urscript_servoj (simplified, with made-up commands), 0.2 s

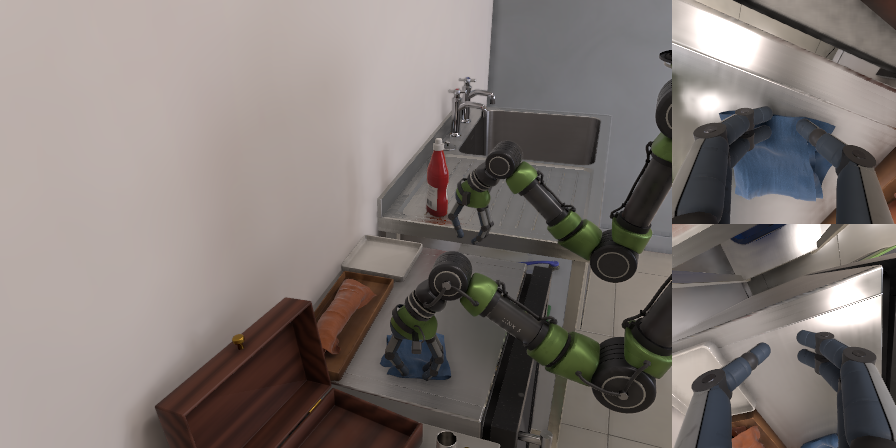R joints 10 7 126 -6 -92 -170, 511 -304 78, 3 3 -100, -93 37 -2, 28, tips 0 -24 146, 12 22 146, -12 22 146. L joints -7 12 109 -9 -84 -167, 569 180 19, -4 -1 -100, 99 15 -4, 26, tips 0 22 145, 12 -21 146, -12 -21 146. Torso joints 599. Base. Camera 413 1146 856, 27 -85 -46, -96 -28 -5
right: servoj([0.1793, 0.1289, 2.1954, -0.0974, -1.6082, -2.9661])
right: rq_move(198)
right: set_thumb([0.000, -0.024, 0.146])
right: set_index([0.012, 0.022, 0.146])
right: set_middle([-0.012, 0.022, 0.146])
left: servoj([-0.1156, 0.2112, 1.9001, -0.1593, -1.4708, -2.9139])
left: rq_move(203)
left: set_thumb([0.000, 0.022, 0.145])
left: set_index([0.012, -0.021, 0.146])
left: set_middle([-0.012, -0.021, 0.146])
set_torso([0.599])
set_base([0.000, 0.000, 0.0000])

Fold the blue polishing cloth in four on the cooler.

right: servoj([0.1786, 0.1301, 2.1932, -0.0981, -1.6077, -2.9657])
right: set_thumb([0.000, -0.023, 0.146])
right: set_middle([-0.012, 0.023, 0.147])
left: servoj([-0.1151, 0.2056, 1.8884, -0.1570, -1.4549, -2.9163])
set_base([0.000, 0.000, -0.0003])
